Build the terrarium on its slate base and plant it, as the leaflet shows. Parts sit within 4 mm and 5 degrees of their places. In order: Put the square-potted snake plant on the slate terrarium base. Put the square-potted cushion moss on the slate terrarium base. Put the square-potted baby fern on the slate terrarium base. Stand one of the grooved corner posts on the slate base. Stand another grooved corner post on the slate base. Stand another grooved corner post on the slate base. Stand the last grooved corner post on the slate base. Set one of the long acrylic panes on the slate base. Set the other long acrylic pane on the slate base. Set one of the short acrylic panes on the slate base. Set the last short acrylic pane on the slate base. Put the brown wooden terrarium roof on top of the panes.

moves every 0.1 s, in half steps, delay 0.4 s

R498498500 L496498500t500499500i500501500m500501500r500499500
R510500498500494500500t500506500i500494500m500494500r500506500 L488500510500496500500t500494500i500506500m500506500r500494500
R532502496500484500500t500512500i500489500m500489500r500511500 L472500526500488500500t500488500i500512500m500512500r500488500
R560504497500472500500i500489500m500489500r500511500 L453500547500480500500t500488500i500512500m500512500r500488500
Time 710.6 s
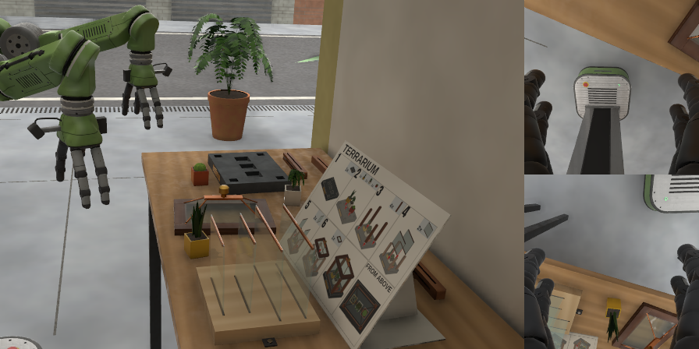C521 R421612517500600500442500581126t518426647i518574647m482574647r482426647e357568556 L426612644500600500558500419126t518574647i518426647m482426647r482574647e350565639

R582506501500460498500t500509499i500489499m500489499r500511499 L437502563500472500500t500491500i500511500m500511500r500489500
R594510515500450498500t500506500i500489500m500489500r500511500 L427502575500466500500t500494500i500511500m500511500r500489500
R594512535500446498500t500505500i500489500m500489500r500511500 L421502579500464500500t500495500i500511500m500511500r500489500
R587514553500442498500t500506500i500488500m500488500r500512500 L421502581500464502500t500495500i500511500m500511500r500489500
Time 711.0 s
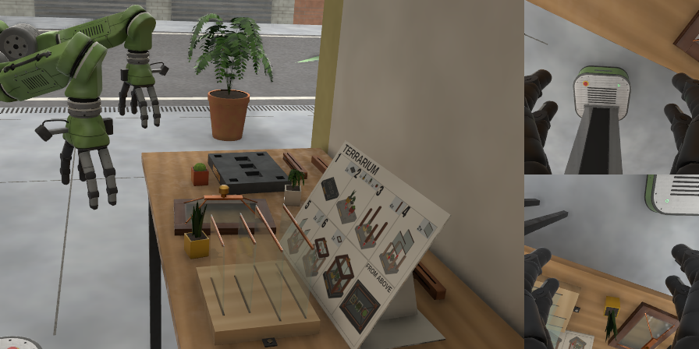C521 R428613516499600500433499575111t518437647i518564647m482564647r482436647e363568553 L421612649500600500564500423111t518563647i518437647m482437647r482563647e346567640

R583514565500440496500t500507500i500489500m500489500r500511500 L419504581500464502500t500494500i500511500m500511500r500489500
R577514575500438496500t500508500i500489500m500489500r500511500 L419504581500462502500t500492500i500511500m500511500r500489500
R571512579500438496500t500508500i500495500m500495500r500505500 L419504579500460502500t500492500i500511500m500511500r500489500
R565510581500436496500t500508500i500495500m500495500r500505500 L421504579500460502500t500491500i500512500m500512500r500488500
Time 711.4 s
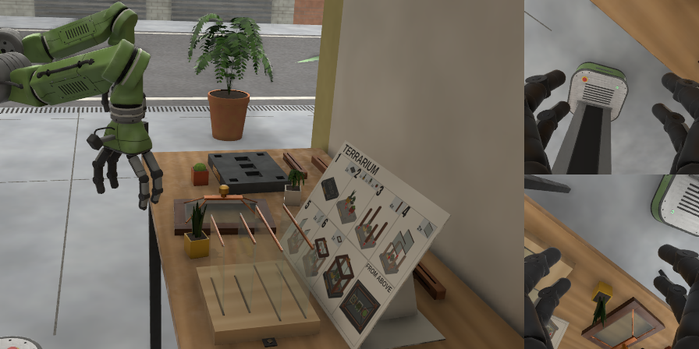C521 R447616522498600500411498545091t518444647i518551647m482551647r482449647e377568548 L406613665501600500581499441091t518556647i518449647m482449647r482551647e333570644

R561510581500434498500t500509500 L421504579502460502500t500491500i500512500m500512500r500488500
R555516579500434498500t500501500i500492499m500492499r500508499 L419504579502458502500t500491500i500512500m500512500r500488500
R549526575502438498500t500514498i500474495m500474495r500526495 L419504577500458502500t500490500i500506500m500506500r500495500
R533534556502454496500t500503500i500501500m500501500r500499500 L419504577500456502500t500488500i500506500m500506500r500494500
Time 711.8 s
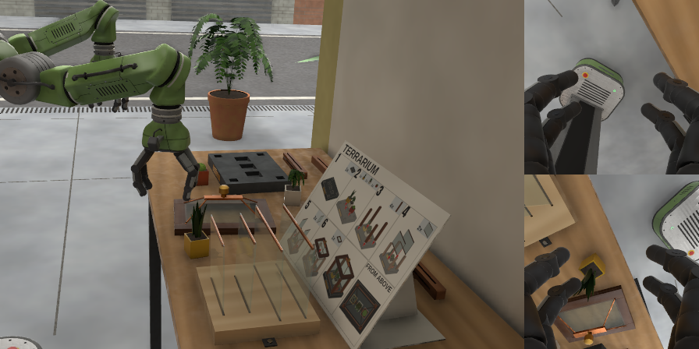C521 R463619538499600500400499502072t518454647i518542647m482542647r482458647e388567550 L389613681501600499594499466069t518546647i518462647m482462647r482538647e323573647

R516540532500476496500i500506501m500506501r500494501 L417504577500456502500t500488500
R502532510500492498500 L417504575502456502500t500496499i500509498m500509498r500491498
R498514502 L415504573502456502500t500485495i500524491m500524491r500476491
L413504571502456502500t500497499i500503499m500503499r500497499
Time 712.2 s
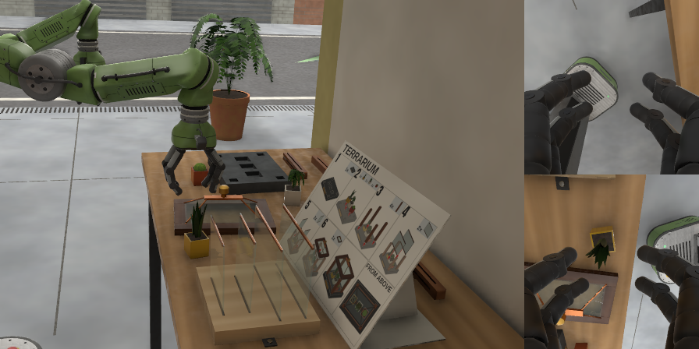C521 R473624553499600500408499461045t518464646i518526645m482526645r482474645e396566554 L373614697501600499600499496046t518534647i518472647m482472647r482528647e317574649

L411504569500456502500t500499501i500494502m500494502r500506502
L411504565500456500500
L413504559502458500500t500502501
L425502549502464502500
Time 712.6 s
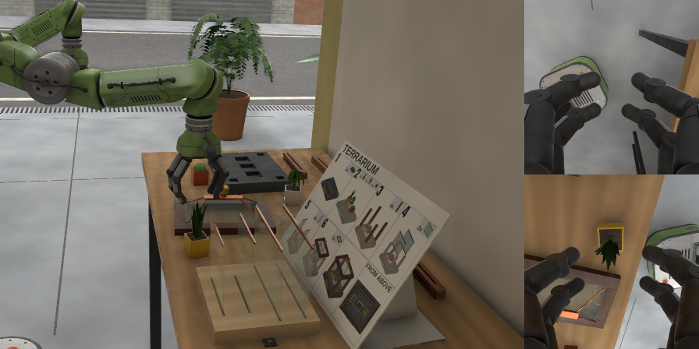C521 R474628554500600500409499458062t518461647i518539647m482539647r482461647e397568555 L356615712500600500596500527016t518521644i518488642m482488642r482512642e313575652

L444500535502474502500
L466502520500484502500
L486500508
L496498500
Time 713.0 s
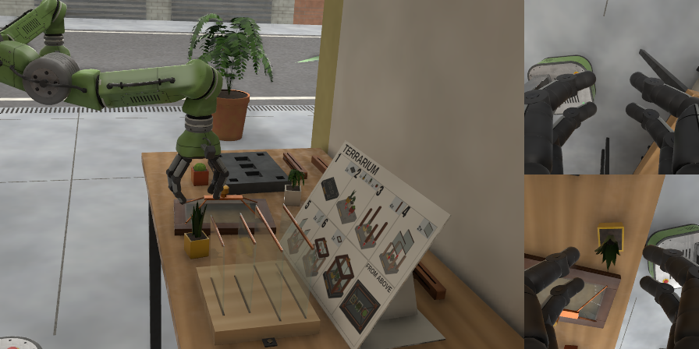C521 R474628554500600500409500458062t518461647i518539647m482539647r482461647e396568555 L339616724501600500584500554033t518525646i518476647m482476647r482524647e310575656

hold
hold
hold
hold
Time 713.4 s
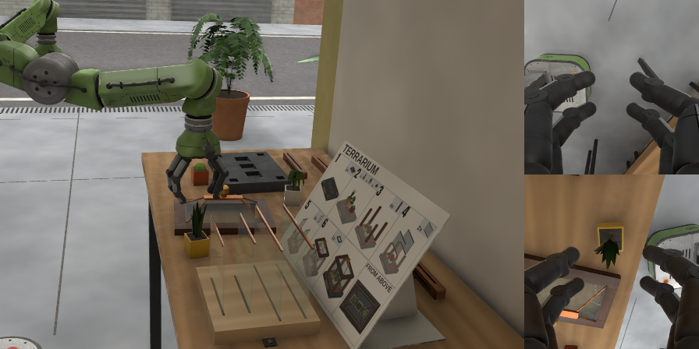C521 R474628554500600500409500458062t518461647i518539647m482539647r482461647e396568555 L335616727500600499580500560034t518525646i518476647m482476647r482525647e309575657

R496498498
hold
hold
hold
R500516500
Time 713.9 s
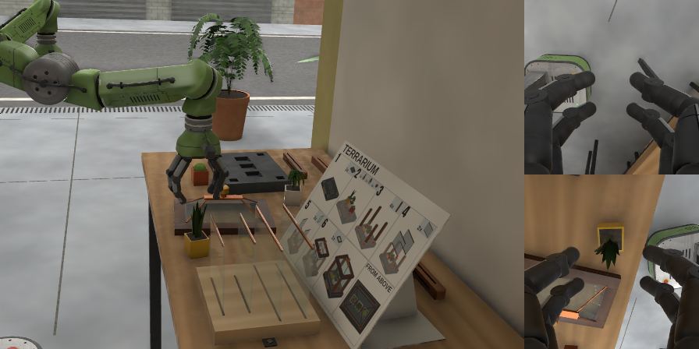C521 R473628554500600500409500458062t518461647i518539647m482539647r482461647e396568555 L335616727500600500580500560034t518525646i518476647m482476647r482525647e309575657

R500538500
R500556500
R500562498502500498500
R500566498
R498568498 L496498498
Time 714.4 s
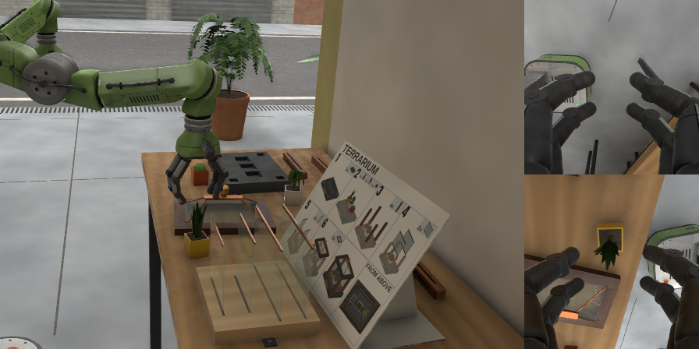C521 R474630554500600500409500458062t518461647i518539647m482539647r482461647e397569555 L335616727500600500580500560034t518525646i518476647m482476647r482525647e309575657

R498560500
R498552500
R498540500 L498500500
R498530500
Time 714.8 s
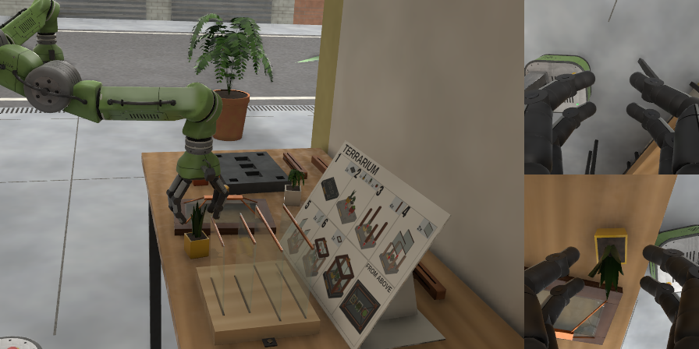C521 R474644554500600500409500458062t518461647i518539647m482539647r482461647e397574554 L335616727500600500580500560034t518525646i518476647m482476647r482525647e309575657

R498514500
hold
hold
Rt500503500i500497500m500497500r500503500
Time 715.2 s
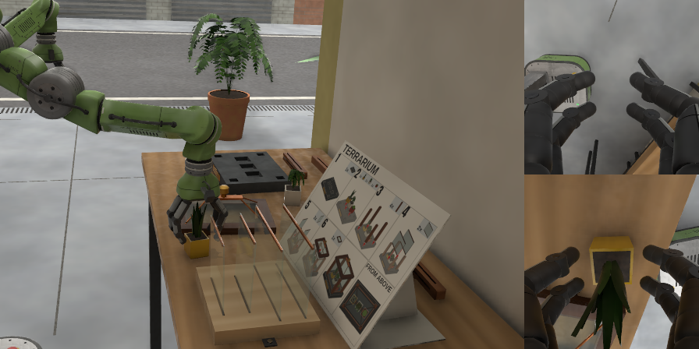C521 R474654554500600500409500458062t518461647i518539647m482539647r482461647e398576554 L334616727500600500580500560034t518525646i518476647m482476647r482525647e309575657

Rt500505500i500495500m500495500r500505500
Rt500505500
Rt500505500i500495500m500495500r500505500
Rt500505500i500495500m500495500r500505500
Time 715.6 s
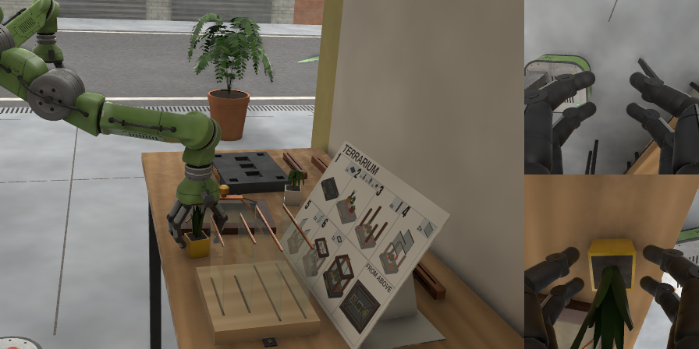C521 R474655554500600500409500458062t518461647i518539647m482539647r482461647e398576554 L334616727500600500580500560034t518525646i518476647m482476647r482525647e309575657

Rt500505500i500495500m500495500r500505500
Rt500505500i500495500m500495500r500505500
Rt500505500i500495500m500495500r500505500
Rt500505500i500494500m500498500r500506500
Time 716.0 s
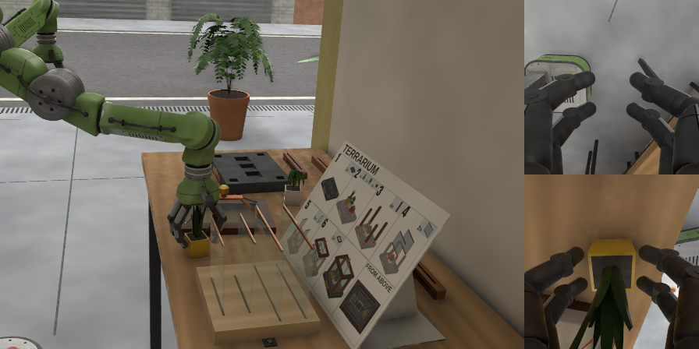C521 R474655554500600500409501458051t518467647i518534647m482534647r482466647e398576554 L334616727500600500580500560034t518525646i518476647m482476647r482525647e309575657

Rt500501499i500498499r500502499
Rt500508498i500489497m500488497r500511497
Rt500514495i500479493m500479493r500520493
R498496500t500519494i500473491m500473491r500526491
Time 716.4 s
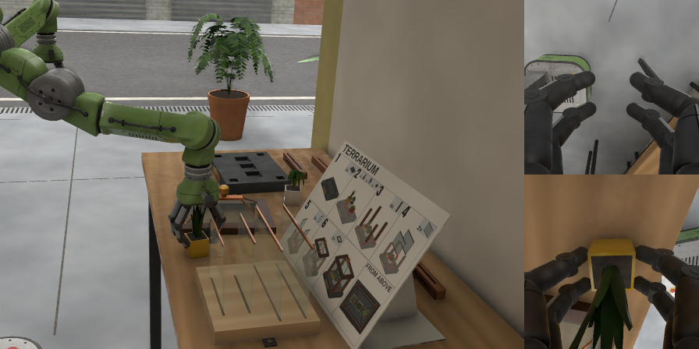C521 R474655554500600500409500458042t518472647i518529647m482530647r482472647e398576554 L334616727500600500580500560034t518525646i518476647m482476647r482525647e309575657

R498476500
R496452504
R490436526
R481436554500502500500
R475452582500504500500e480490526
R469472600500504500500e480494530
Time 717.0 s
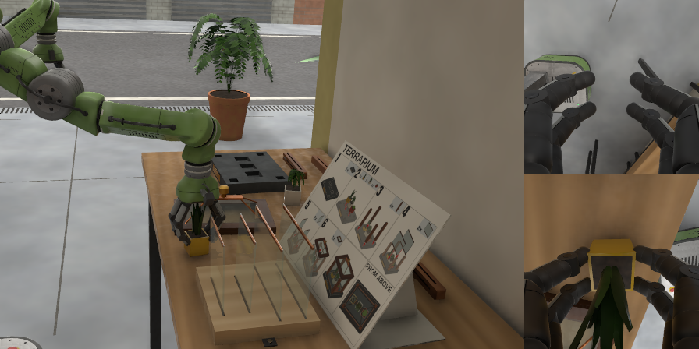C521 R474651554501600500409501458039t518473646i518528646m482528646r482473646e397576555 L335616726500600500580500560034t518525646i518476647m482476647r482525647e309575657

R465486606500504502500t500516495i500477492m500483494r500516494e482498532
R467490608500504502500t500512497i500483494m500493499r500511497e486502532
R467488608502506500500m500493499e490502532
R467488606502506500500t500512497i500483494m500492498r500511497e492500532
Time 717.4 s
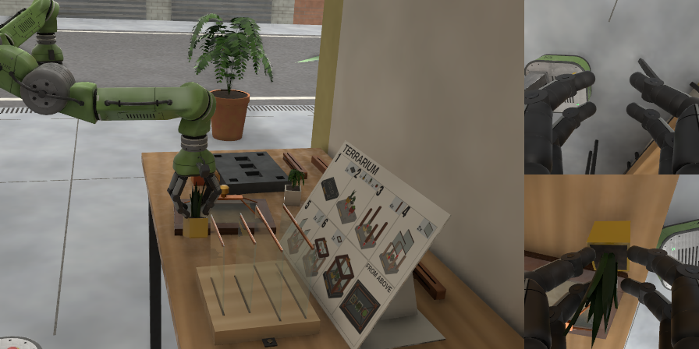C521 R469641569501600500409501460014t519484643i518515643m482508640r482491641e392574559 L334616727500600500580500560034t518525646i518476647m482476647r482525647e309575657

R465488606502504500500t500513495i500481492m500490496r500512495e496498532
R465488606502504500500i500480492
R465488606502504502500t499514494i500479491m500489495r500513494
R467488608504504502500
